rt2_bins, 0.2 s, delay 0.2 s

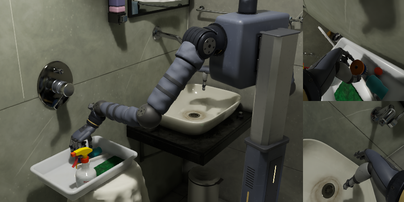R 519 -182 944, 41 12 -90, 86 27 43, 96, tips 15 -12 123, 21 106 124, 4 106 125, -13 107 122, -28 104 102. L 435 570 794, 0 0 -100, -14 -99 0, 37, tips 16 -10 124, 15 -79 125, 6 -43 71, -10 -40 64, -22 -39 57. Base. Camera -911 1148 1622, 75 -54 -38, -58 -81 0

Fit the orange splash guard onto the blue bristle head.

0 128 128 128 128 128 128 0 128 128 128 128 128 128 128 128 128 128 128 128 128 128 128 128 128 122 128 128 128 165 128 128 128 128 128 128 128 128 128 128 128 128 128 128 128 128 128 128
